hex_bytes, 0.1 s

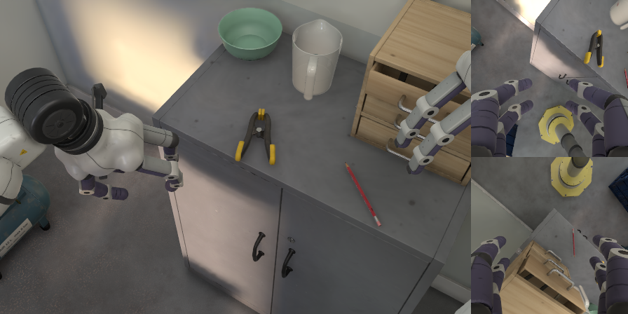R 405 736 583, 0 100 0, -98 0 -18, 202, tips 29 -117 235, 29 116 235, -29 116 235, -29 -116 235. L -203 871 612, 25 93 28, 96 -27 0, 86, tips 29 58 234, 29 -54 234, -29 -54 234, -29 54 234. Camera 985, -2 80 60, 100 2 0

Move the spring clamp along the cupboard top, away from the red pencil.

80080180080080080000080080080080080080080080080080080080083183F8318047EA81C8D3800800800800800800800800800800800800
